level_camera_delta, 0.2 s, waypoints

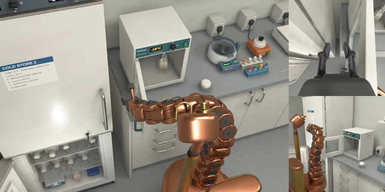R -42 1291 1027, -29 59 75, 93 0 36, 40. Camera 1875, 2 78 63, 100 -3 0

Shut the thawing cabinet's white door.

R522503503500500500500
